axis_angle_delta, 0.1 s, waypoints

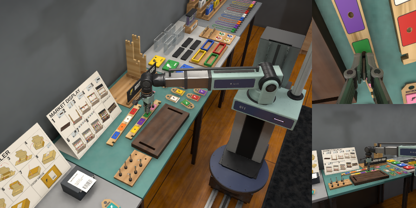R 354 -580 850, 0 0 -100, -25 -97 0, 6. Base. Camera 1497 107 2148, -64 -35 -68, -48 87 0

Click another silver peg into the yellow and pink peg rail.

position: 0.0 0.0 -1.1; rotation: -1.00 0.01 -0.06 0.2; gripper: 0.0
base: 0.0 0.0 0.0
